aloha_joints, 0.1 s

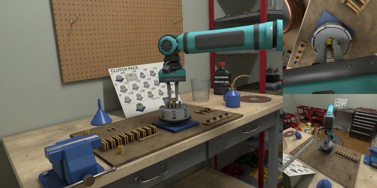R joints -20 5 86 0 89 71, 667 224 144, 0 0 -100, 77 64 0, 17. Camera 3 968 361, 75 -64 -19, -66 -75 -8
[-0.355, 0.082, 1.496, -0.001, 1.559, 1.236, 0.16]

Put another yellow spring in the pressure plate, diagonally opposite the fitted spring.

[-0.354, 0.080, 1.509, 0.000, 1.546, 1.236, 0.00]
